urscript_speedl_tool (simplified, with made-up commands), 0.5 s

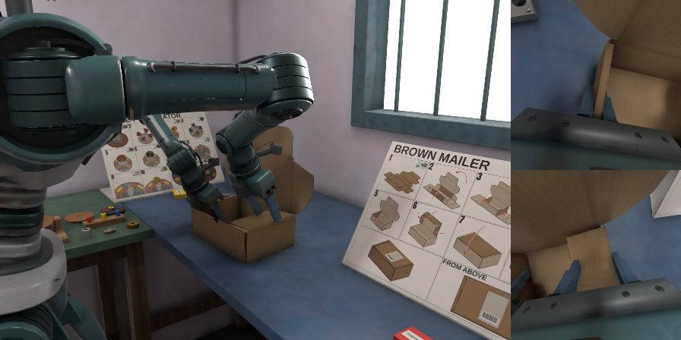R 22 353 948, 35 91 24, 63 -4 -77, 58. L -107 422 1106, 40 85 34, 63 1 -77, 9. Base. Camera 451, 0 25 97, 100 2 0

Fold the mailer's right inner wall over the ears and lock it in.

right: speedl(in_tool([0.031, 0.000, -0.050, -0.06, 0.08, -0.02]), a=5)
right: rq_move(121)
left: speedl(in_tool([0.003, -0.003, 0.000, 0.02, -0.03, -0.01]), a=5)
left: rq_move(236)
set_base([0.000, 0.000, 0.000])
